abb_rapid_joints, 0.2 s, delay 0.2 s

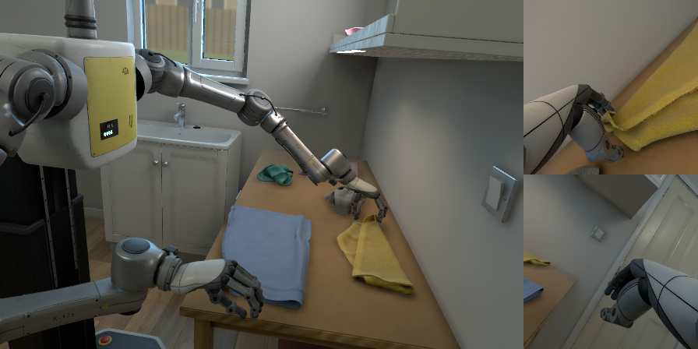R joints -8 43 -39 119 -59 -47 96, 516 -259 903, 71 0 -71, 70 -8 71, 24, tips 15 31 134, 25 71 135, 6 71 135, -11 71 132. L joints 63 47 -100 54 43 -6 60, 846 378 834, 20 0 -98, -96 22 -20, 64, tips 12 -11 134, 25 -91 135, 7 -91 135, -11 -92 131. Torso joints 778. Base. Camera 577 -806 1363, -10 94 -33, 99 13 8
T_ROB_R: MoveAbsJ [-8.0,43.2,-38.8,118.6,-58.9,-47.2,95.7], vmax, fine, tool0;
T_ROB_R: g_MoveTo 24.1;
T_ROB_R: Set_thumb [15.3,30.6,134.4];
T_ROB_R: Set_index [24.6,70.8,135.2];
T_ROB_R: Set_middle [6.4,71.0,135.2];
T_ROB_R: Set_ring [-11.2,70.7,131.6];
T_ROB_L: MoveAbsJ [63.2,47.0,-99.6,53.7,43.3,-5.8,60.3], vmax, fine, tool0;
T_ROB_L: g_MoveTo 63.9;
T_ROB_L: Set_thumb [12.1,-10.8,133.8];
T_ROB_L: Set_index [24.7,-91.0,135.3];
T_ROB_L: Set_middle [6.6,-90.9,135.1];
T_ROB_L: Set_ring [-11.4,-91.5,131.3];
Set_torso [778.0];
Set_base [0.0,0.0,0.0];

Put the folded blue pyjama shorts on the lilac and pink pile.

T_ROB_R: g_MoveTo 24.0;
T_ROB_R: Set_thumb [15.4,30.6,134.4];
T_ROB_R: Set_index [24.4,71.1,135.3];
T_ROB_R: Set_middle [6.5,71.1,135.3];
T_ROB_R: Set_ring [-11.2,70.4,131.5];
T_ROB_L: MoveAbsJ [63.2,47.4,-99.4,54.3,43.1,-6.0,60.3], vmax, fine, tool0;
T_ROB_L: g_MoveTo 63.8;
T_ROB_L: Set_thumb [12.0,-11.0,133.8];
T_ROB_L: Set_index [24.9,-91.4,135.2];
T_ROB_L: Set_middle [6.4,-90.3,135.8];
T_ROB_L: Set_ring [-11.4,-91.4,131.4];
Set_base [0.0,-0.1,0.0];
